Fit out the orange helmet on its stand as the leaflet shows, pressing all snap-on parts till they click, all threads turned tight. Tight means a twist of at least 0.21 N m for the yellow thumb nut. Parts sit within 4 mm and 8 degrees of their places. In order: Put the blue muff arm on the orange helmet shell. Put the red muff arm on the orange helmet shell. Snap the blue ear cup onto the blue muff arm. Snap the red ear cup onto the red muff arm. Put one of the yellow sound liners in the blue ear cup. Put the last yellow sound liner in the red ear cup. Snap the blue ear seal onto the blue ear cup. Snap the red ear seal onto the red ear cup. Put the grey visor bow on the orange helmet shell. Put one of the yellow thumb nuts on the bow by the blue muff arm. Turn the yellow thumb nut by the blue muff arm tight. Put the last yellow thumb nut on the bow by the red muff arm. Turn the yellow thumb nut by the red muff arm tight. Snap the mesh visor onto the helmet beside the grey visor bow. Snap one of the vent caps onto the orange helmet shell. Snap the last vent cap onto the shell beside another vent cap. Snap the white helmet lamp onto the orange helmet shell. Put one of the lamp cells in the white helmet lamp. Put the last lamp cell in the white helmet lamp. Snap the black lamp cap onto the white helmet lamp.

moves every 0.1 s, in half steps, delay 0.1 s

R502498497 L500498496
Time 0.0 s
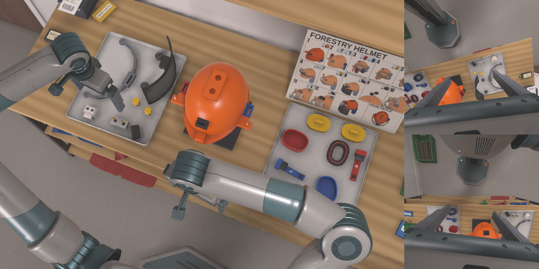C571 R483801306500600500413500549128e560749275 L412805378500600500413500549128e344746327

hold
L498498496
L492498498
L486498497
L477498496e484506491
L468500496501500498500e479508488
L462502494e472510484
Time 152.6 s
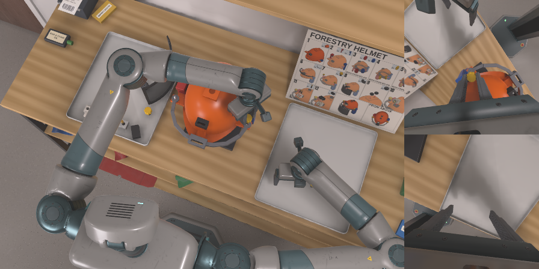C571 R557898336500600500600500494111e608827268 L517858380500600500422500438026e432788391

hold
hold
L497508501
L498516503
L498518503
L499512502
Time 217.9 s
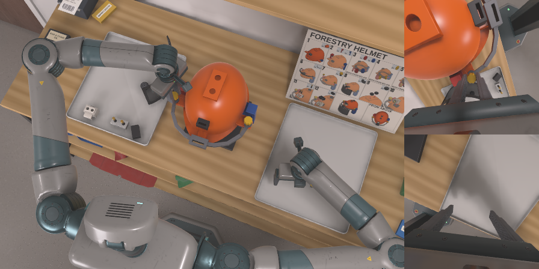C571 R557898336500600500600500494111e608827268 L456867404499600500442499418026e372791400

hold
L497498498500518500500
L497498498500560500490e502504501
L497498498500606500500
L497498498500636500500
L497498498500650500500e502524505
L497498498498656499500
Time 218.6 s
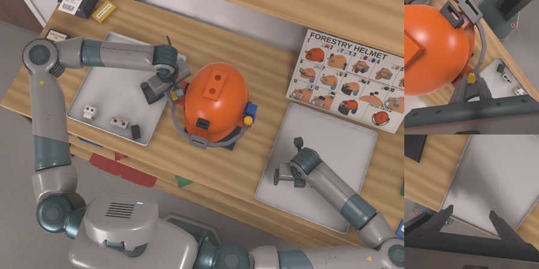C571 R557898336500600500600500494111e608827268 L457867404499600500409499459026e372793401

L497498498498658499500e500520504
L497498498498658499500
L497498498498658499500
L497498498498658499500
L497498498497660501500e502520504
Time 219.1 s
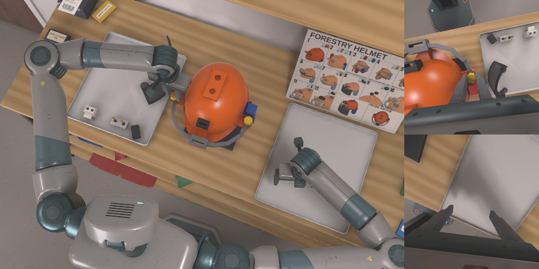C571 R557898336500600500600500494111e608826268 L457867404500600500419499559026e371797402

L497498498497660501500
L498498496497660501500
L497498498497658501500e505516503
L497500498497658501500
L497500498497658501500
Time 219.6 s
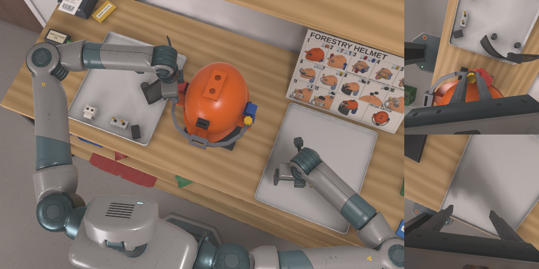C571 R557898336500600500600500494111e608827268 L457867404500600500513500599026e371800402

L498500496499658502500
L498500496499660502500e505516503
L497500498499660502500
L497500498499660502500
L497500498499658502500e508514502
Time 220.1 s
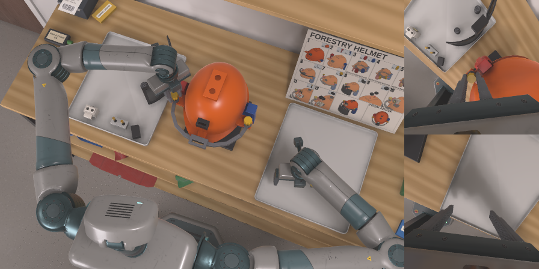C571 R557898336500600500600500494111e608826268 L457867404500600500593499537026e371804403

L497500498499658502500
L497500498499658502500
L497500498499644502510e508512502
L497500498499602502500
L497500498499558502500
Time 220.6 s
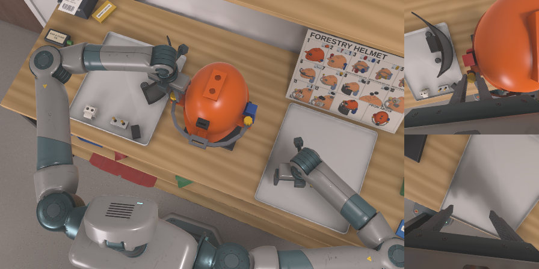C571 R557898336500600500600500494111e608827268 L456867404500600500580500439036e371806403

hold
L498496499500494500500
L498496499502446501500
L498498499502398501500
L497498498502364501500e503490499
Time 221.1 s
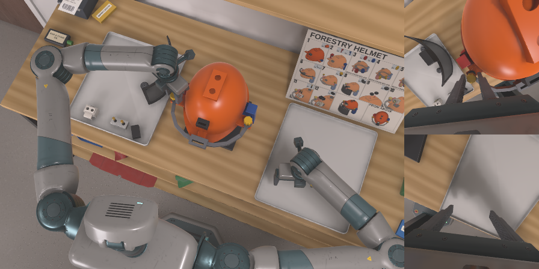C571 R557898336500600500600500494111e608827268 L457867404499600500578500437036e372806403

L497498498501350498500
L497498498501344498500e497486498
L497498498501342498500
L497498498502342501500
L498498499502342501500e505482498
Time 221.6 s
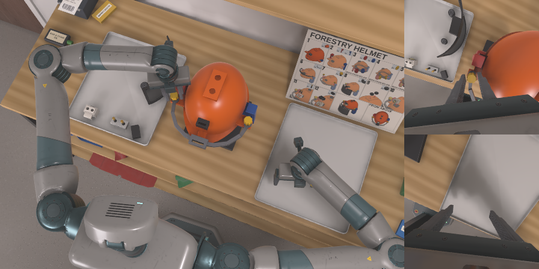C571 R557898336500600500600500494111e608827268 L456867404500600500595500532036e371803403

L498498499500342500500
L498498499500342500500
L497498498500342500500e501484498
L497498498500342500500
L498498499500340500500
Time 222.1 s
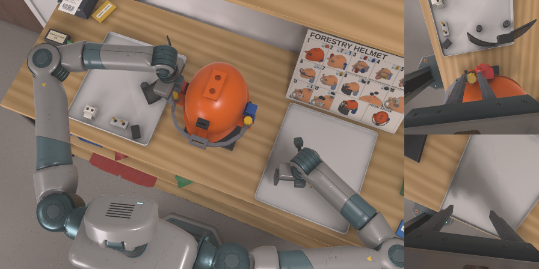C571 R557898336500600500600500494111e608826268 L456867404500600500518500598036e371800402

L498500499500340500500e504484498
L498498499500342500500
L497498498502342501500
L497498498502342501500
L497498498500342500500e502480497
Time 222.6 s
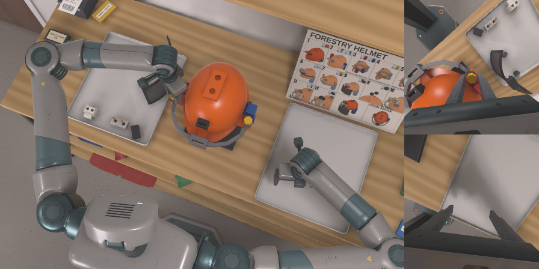C571 R557898336500600500600500494111e608827268 L456867404499600500423500564036e372797402

L497498498500342500500
L498498499501342498500
L498498499501340498500
L497498498500340500500e505478496
L497498498500352500500
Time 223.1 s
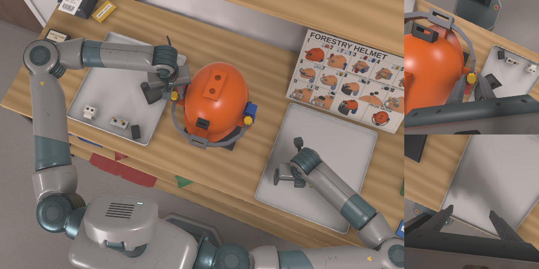C571 R557898336500600500600500494111e608827268 L457867404500600500407500463036e372793401

L498498499500394500500
hold
L498498499500474500500
hold
hold
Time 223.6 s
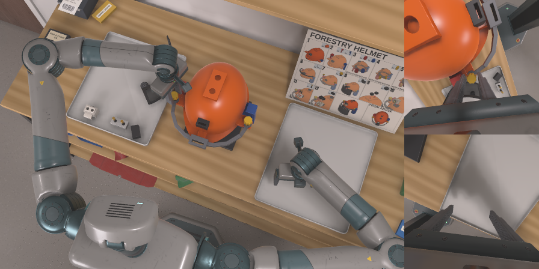C571 R557898336500600500600500494111e608827268 L457867404499600499442499419036e372790400

hold
hold
L497498498501500498485
hold
hold
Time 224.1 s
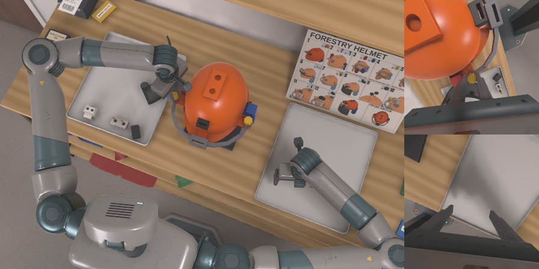C571 R557898336500600500600500494111e608827268 L457867404500600499442499418026e372790400

hold
L497498498500512500500
L497498498500552500490
L497498498500598500500
L497500498500632500500e500518504
L497500498500648500500
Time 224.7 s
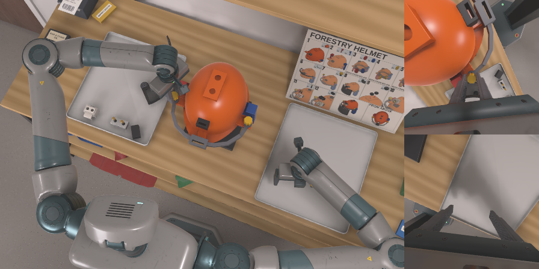C571 R557898336500600500600500494111e608827268 L457867404500600500421499439026e372792401

L497500498500656500500
L497500498500658500500
L497500498498658499500e500524504
L497500498498658499500
L497500498498658499500
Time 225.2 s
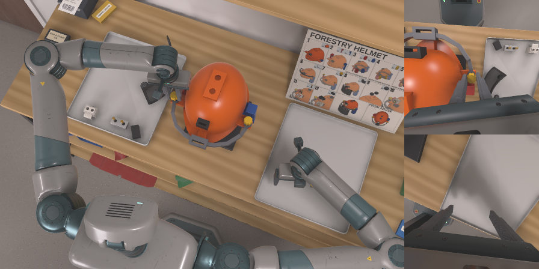C571 R557898336500600500600500494111e608827268 L456867404500600500407500537026e371796402

L498500499498660499500e502520504
L498500499497660501500
L498500499497658501500
L497500498497658501500
L497500498497658501500e501518503
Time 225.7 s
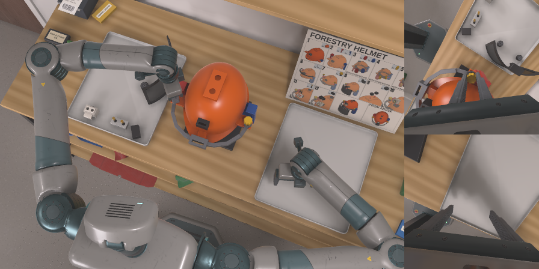C571 R557898336500600500600500494111e608827268 L456867404500600500487500599026e371800402

L497500498497658501500
L497500498497660501500
L498500496499660502500e505516503
L498500496499660502500
L498500496499658502500
